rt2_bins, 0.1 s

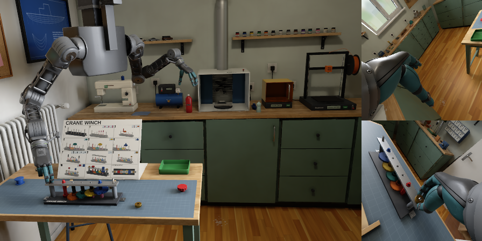R 269 -567 99, 0 -1 -100, 89 -46 1, 19, tips 12 29 124, 24 64 126, 6 62 124, -10 42 56. L 303 439 354, 0 0 -100, -100 0 0, 96, tips 15 12 123, 21 -106 124, 4 -106 125, -13 -107 122. Base. Camera 1409 -1138 660, -57 77 -28, 81 58 -5

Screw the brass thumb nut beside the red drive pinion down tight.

0 128 128 128 128 128 128 245 128 132 126 128 126 127 128 126 127 128 128 128 128 128 128 128 128 128 0 128 128 128 128 128 128 128 128 128 128 128 128 128 128 128
